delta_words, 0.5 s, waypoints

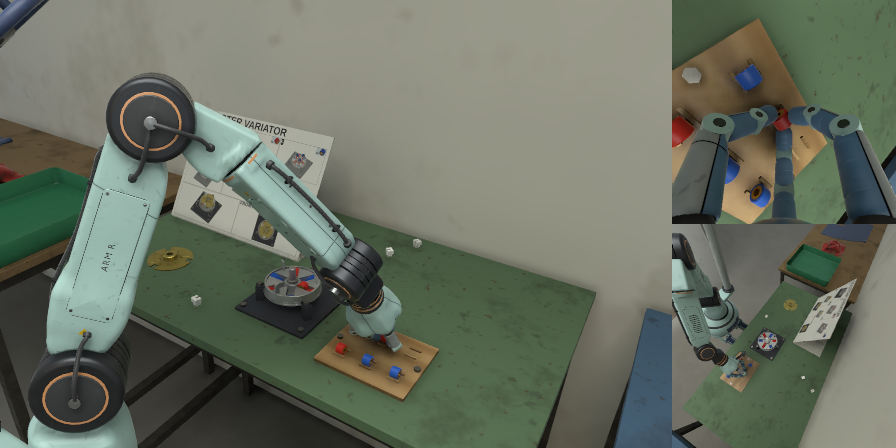R 106 654 806, 29 85 44, 96 -27 -11, 15, tips 0 -16 146, 12 7 145, -14 8 146. Base. Camera 1523, 1 47 88, 100 -2 0

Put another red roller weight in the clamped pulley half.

R left 17 up 29 away 9 tipnear 8 ccw 14 tipright 4 close 15t500501499i498499500m502497499 B500500500
